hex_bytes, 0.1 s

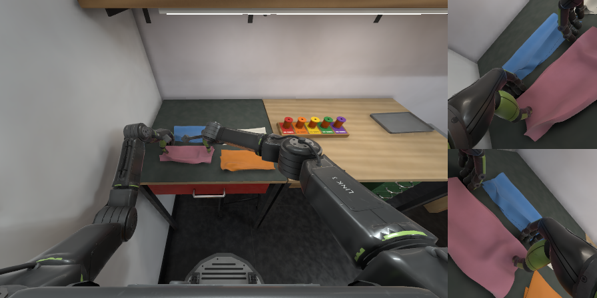R -79 576 518, 0 100 3, -25 -3 97, 38, tips 15 20 124, 21 73 125, 4 74 125, -13 74 122, -28 76 109. L -269 576 514, 1 100 2, -23 3 -97, 37, tips 15 -21 124, 21 -74 125, 4 -73 125, -13 -74 122, -28 -76 109. Base. Head 0 49. Camera 1414, 0 75 66, 100 0 0

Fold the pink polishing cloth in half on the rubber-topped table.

7FE7F38048008008009D580881E7FF8007ED8008008008008007DA8008007DB8007FD80E8048008008009E28007D67F180080D800800800800800826800800825800800800800800800
